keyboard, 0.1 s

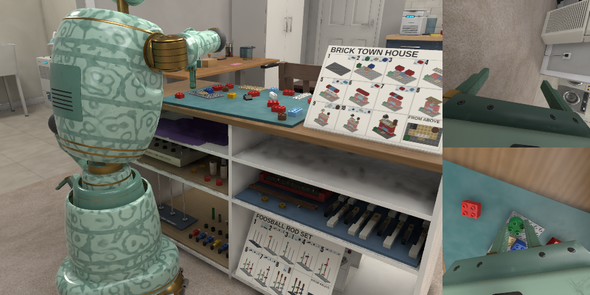R -138 307 1661, 1 100 -1, 10 1 100, 31. L -731 786 1410, -77 64 4, -58 -72 39, 110. Base. Camera 1148, 0 36 93, 100 1 0

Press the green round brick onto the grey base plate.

R> f6 s1 x31
